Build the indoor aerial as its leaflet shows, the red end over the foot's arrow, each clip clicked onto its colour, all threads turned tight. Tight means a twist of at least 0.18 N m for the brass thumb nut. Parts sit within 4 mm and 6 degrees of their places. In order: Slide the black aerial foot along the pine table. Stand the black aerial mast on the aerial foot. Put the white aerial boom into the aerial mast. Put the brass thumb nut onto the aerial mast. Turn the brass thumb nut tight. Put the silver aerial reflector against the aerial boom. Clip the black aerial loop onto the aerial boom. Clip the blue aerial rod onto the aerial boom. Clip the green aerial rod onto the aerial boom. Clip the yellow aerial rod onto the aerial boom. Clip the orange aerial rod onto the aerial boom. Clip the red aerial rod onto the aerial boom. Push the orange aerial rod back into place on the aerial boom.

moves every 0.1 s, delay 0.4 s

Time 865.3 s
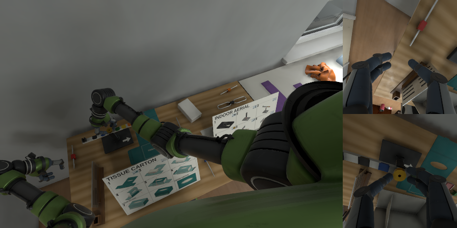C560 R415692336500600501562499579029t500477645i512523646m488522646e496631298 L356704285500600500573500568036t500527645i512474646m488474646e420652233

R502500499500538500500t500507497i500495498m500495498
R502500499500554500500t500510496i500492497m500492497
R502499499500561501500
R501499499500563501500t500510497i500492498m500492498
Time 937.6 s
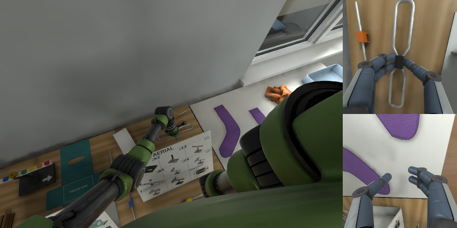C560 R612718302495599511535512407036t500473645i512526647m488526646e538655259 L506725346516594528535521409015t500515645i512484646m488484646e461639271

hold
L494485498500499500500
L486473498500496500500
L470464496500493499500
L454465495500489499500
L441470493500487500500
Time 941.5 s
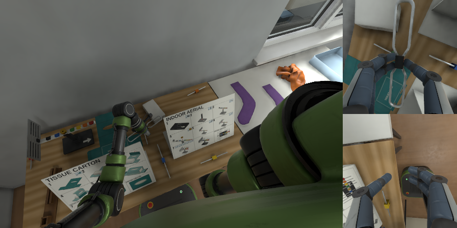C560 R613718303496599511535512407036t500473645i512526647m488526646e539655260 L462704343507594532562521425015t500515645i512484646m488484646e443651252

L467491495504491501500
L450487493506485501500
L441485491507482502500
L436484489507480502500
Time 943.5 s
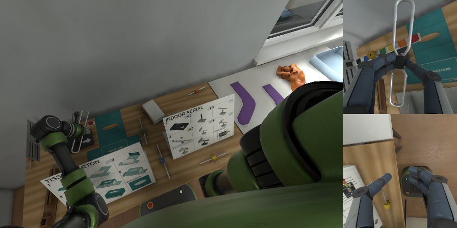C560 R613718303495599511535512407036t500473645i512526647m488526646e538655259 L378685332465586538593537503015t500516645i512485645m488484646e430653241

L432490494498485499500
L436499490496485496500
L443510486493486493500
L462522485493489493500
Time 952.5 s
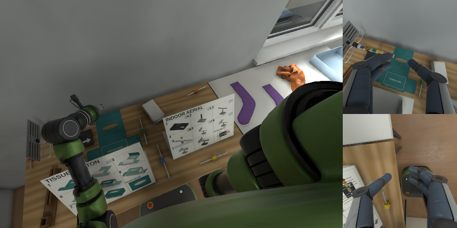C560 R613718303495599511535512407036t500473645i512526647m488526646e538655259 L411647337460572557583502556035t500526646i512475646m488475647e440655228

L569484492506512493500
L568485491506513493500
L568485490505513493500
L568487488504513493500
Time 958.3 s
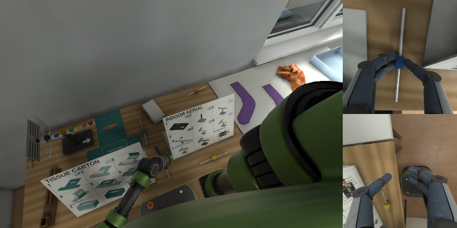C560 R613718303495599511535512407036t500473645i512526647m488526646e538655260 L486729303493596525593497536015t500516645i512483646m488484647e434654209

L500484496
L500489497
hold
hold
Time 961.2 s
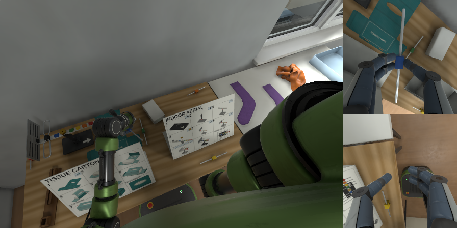C560 R613718303495599511535512407036t500473645i512526647m488526646e538655259 L442680332483597519563496578014t500515645i512484646m488484646e442655226

hold
hold
B503507500
B508521500
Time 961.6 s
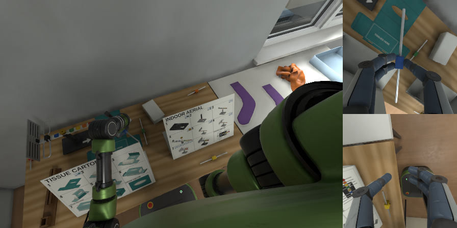C560 R613718303495599511535512407036t500473645i512526647m488526646e538655259 L438681331482597518561497579014t500515645i512484646m488484646e442655225

B512536499
B516548499
B518554500
B518555500
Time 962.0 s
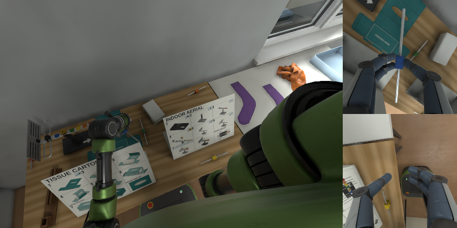C560 R612718303495599511535512407036t500473645i512526647m488526646e537655259 L438680331481596518561497579014t500515645i512484646m488484646e441655225

B516550500
B514540500
B509526500
B504511500
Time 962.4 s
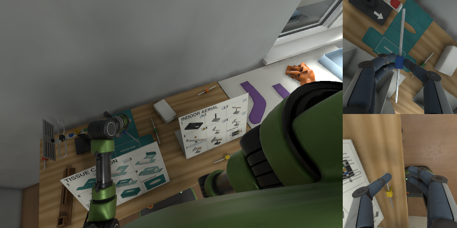C560 R612717302496599511535512407036t500473645i512526647m488526646e541655259 L438681330482597518561497579014t500515645i512484646m488484646e445655225

Lt500493498i500507497
hold
hold
hold
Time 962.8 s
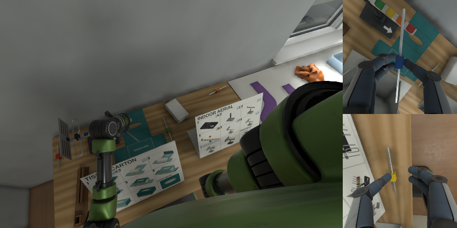C560 R614717303496599511535512407036t500473645i512526647m488526646e542655259 L440681331482597518561497579014t500515645i512484646m488484646e445655225

hold
hold
hold
hold
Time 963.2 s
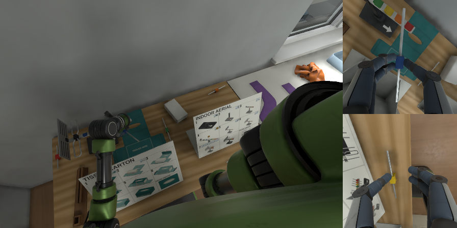C560 R612718303495599511535512407036t500473645i512526647m488526646e537655259 L438681331481596518561497579014t500515645i512485646m488485646e440655225

hold
L484497499500503500500
L465496499500507500500
L445494499500511501500
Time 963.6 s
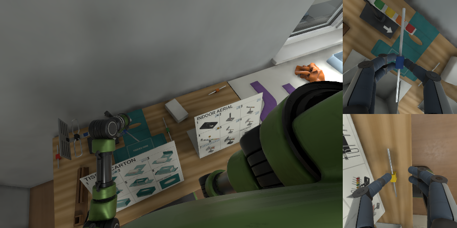C560 R613718303496599511535512407036t500473645i512526647m488526646e539655259 L439681331481597518561497579014t500515645i512485646m488485646e442655225

L435493499500515501500
L430492499500518501500
L428492499500520501500
L427493499500521501500
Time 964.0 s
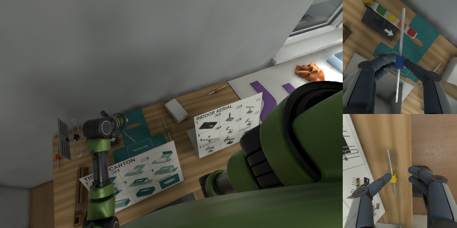C560 R612718303495599511535512407036t500473645i512526647m488526646e538655259 L432680331482597519564497576014t500515645i512485646m488485646e441655226

L427495499500521501500
L429502499500519502500
L434511498501517501500
L451523498500513501500
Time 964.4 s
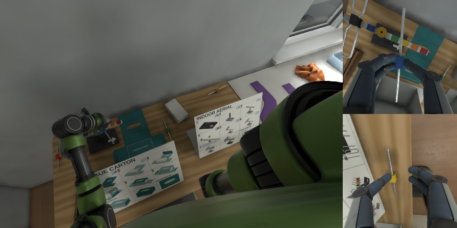C560 R613718303495599511535512407036t500473645i512526647m488526646e538655259 L410678331485596522579498562014t500515645i512485646m488485646e438655233

L470530498500509501500
L488526499
L496516499
hold
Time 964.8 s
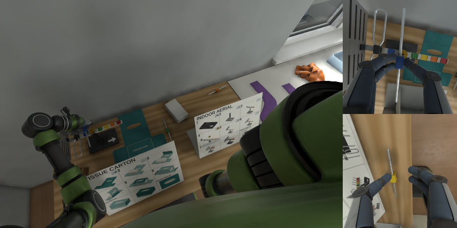C560 R613718303495599511535512407036t500473645i512526647m488526646e539655259 L387679332490596525590498543014t500515645i512485646m488485646e427652243

hold
hold
hold
hold
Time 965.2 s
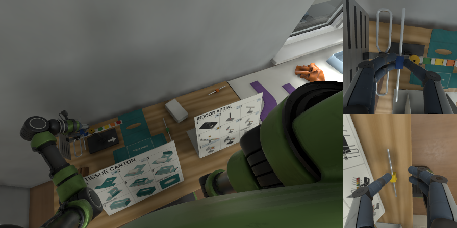C560 R613718302495599511535512407036t500473645i512526647m488526646e539655259 L382687332491596526592499538014t500515645i512485646m488485646e424651245

hold
hold
L501499498
hold
hold
L500499499
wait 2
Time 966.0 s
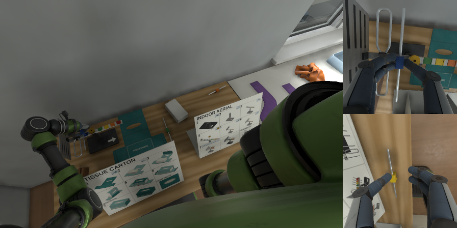C560 R613718303495599511535512407036t500473645i512526647m488526646e538655259 L382688331490596526592499538014t500515645i512485646m488485646e424651244

L499504500
L499509500501501499500
L499512500
L500512499
L500509499
hold
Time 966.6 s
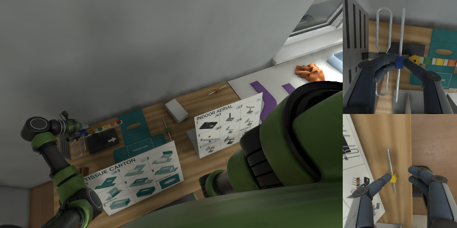C560 R613718303495599511535512407036t500473645i512526647m488526646e538655259 L382688332490596526592499538014t500515645i512485646m488485646e424651244

L500502499
hold
hold
hold
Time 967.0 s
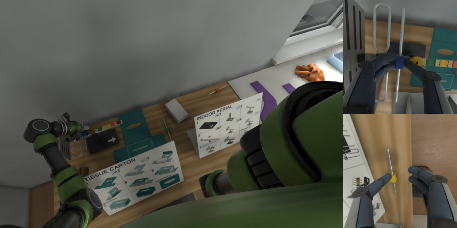C560 R613718303495599511535512407036t500473645i512526647m488526646e539655259 L382692332491596526593498537014t500515645i512485646m488485646e424651244

Lt500494498i500504499m500505499
Lt500498500i500501500m500502500
Lt500501500i500499500m500499500
Lt500502500i500498500m500498500
Lt500503500i500497500m500497500
Lt500503500
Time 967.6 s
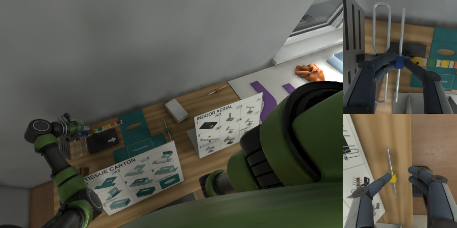C560 R613718303495599511535512407036t500473645i512526647m488526646e539655259 L382692332491596526593498537014t500515645i512484646m488484646e424651244

hold
Lt500503500i500501500
L501499499499500499500
L500495500495500495500
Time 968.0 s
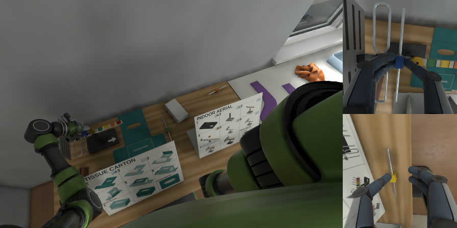C560 R613718303495599511535512407036t500473645i512526647m488526646e539655259 L382692332491596526593498537018t500517645i512482646m488482647e424651244

L500490501490501490500
L501487503486501485500
L504488504485501484500t500501500i500499500
L508493505488501486500
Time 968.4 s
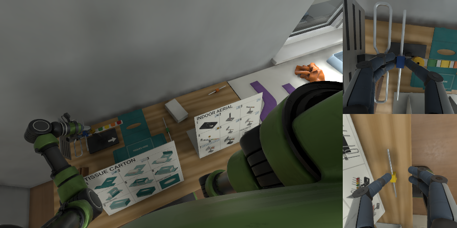C560 R613718303495599511535512407036t500473645i512526647m488526646e539655259 L382692332491596526593498537021t500519645i512481646m488481647e424651244

L512499505492501491500i500498500
L510505503m500499500
L504508501498500498500
L498510498
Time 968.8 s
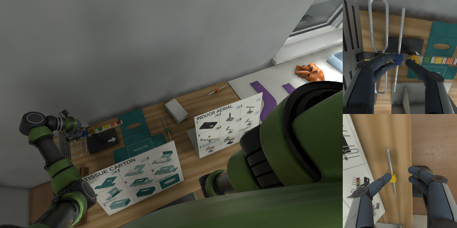C560 R613718303495599511535512407036t500473645i512526647m488526646e538655259 L382690332503599515592492537022t500520645i512482646m488481647e417647252

L496512497
L495515496i500498501
L495516496i500496502m500496502
L495516496i500493503m500493503
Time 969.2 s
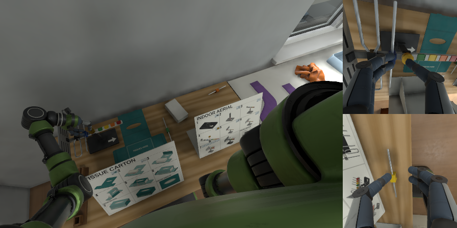C560 R613718302495599511535512407036t500473645i512526647m488526646e539655259 L385690334513599506592486537023t500521645i512481646m488481646e415645256

L496516496i500491505m500490505
Li500488506m500487506
L498515497i500485506m500485506
Li500483507m500482507
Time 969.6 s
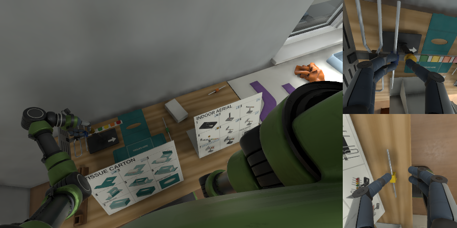C560 R612718303495599511535512407036t500473645i512526647m488526646e538655260 L383691334513599506592486538018t500521645i512486643m488486643e414644257

Li500481507m500480507
Lt500498500i500479508m500478508
Li500477508m500476508
L500513498i500476508m500474508
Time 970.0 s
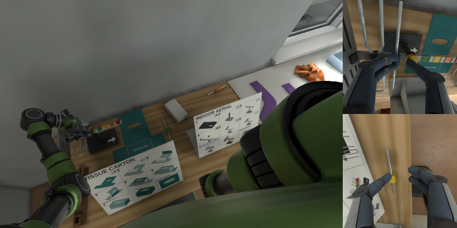C560 R612718303495599511535512407036t500473645i512526647m488526646e537655260 L382692334513599506592486538016t500522645i512489643m488489642e412644258

L503509499i500473508m500472508
L506503500i500472508m500471508
L507498501t500501500i500472507m500470507
L506497501i500474505m500472505
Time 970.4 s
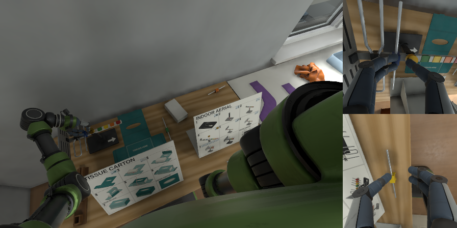C560 R612718303495599511535512407036t500473645i512526647m488526646e537655260 L382692334513599506592486538016t500521645i512488643m488489643e412644258

L502497499i500477503
L500495498i500484501
L499489498i500500499m500502499
L502478499t500505500i500511497m500512497
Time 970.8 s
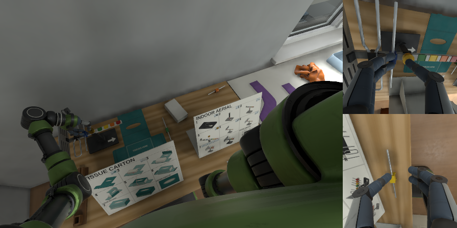C560 R612718303495599511535512407036t500473645i512526647m488526646e537655260 L384690334513599506592486538024t500520645i512480648m488480648e414644257

L507470499i500513496m500515496
L520470502500501501500i500510497m500510497
L538478506499501502500
L554491509499501503500
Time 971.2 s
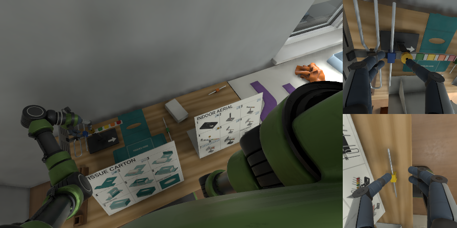C560 R613717302495599511535512407036t500473645i512526647m488526646e539655259 L386688334513599505591486538045t500521645i512460651m488459651e415645256

L563503511499501503500
L566511511499501503500
L566515511499501503500
L565518511499501503500
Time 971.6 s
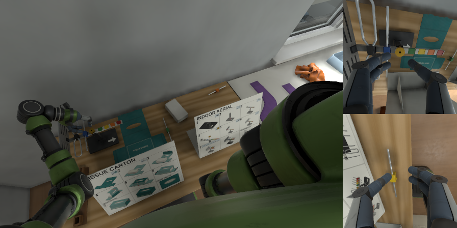C560 R613718302495599511535512407036t500473645i512526647m488526646e539655259 L389680334513599506592486538036t500526645i512473647m488473647e417645257

L565518511499501503500
L565518511499501503500
L565518510499501503500
L565519510499501504500
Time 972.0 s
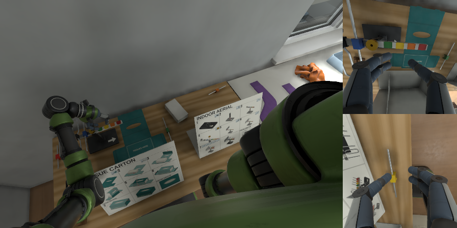C560 R613718302495599511535512407036t500473645i512526647m488526646e538655259 L412681338508600503593491537035t500526645i512475647m488474647e427648254

L565518511499501504500
L566518511499501504500
L566518511499501503500
L565518511499501503500
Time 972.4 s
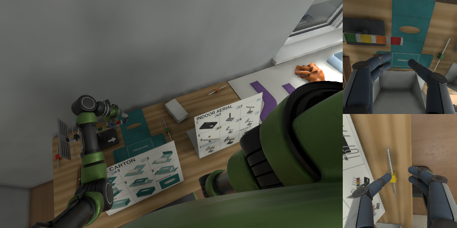C560 R613718302495599511535512407036t500473645i512526647m488526646e538655259 L433687342504600502593496536035t500526645i512475647m488474647e434650253

L565518511499501503500
L565518511499501503500
L564519511500501503500
L561524510500501503500
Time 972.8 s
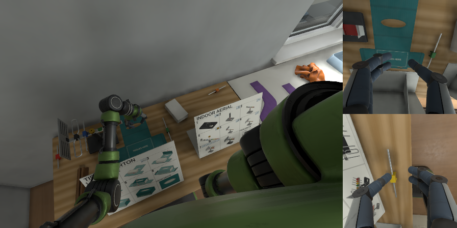C560 R613718303495599511535512407036t500473645i512526647m488526646e538655259 L455694346499600500594501534035t500526645i512475647m488474647e441650254

L557531509500501502500
L545536506
L529538503500500501500
L514532501
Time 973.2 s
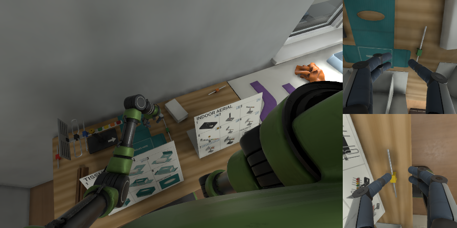C560 R613718302495599511535512407036t500473645i512526647m488526646e538655259 L476700349495600498594505533035t500526645i512475647m488474647e448647260

L504520499
L500510499
L499503499
hold
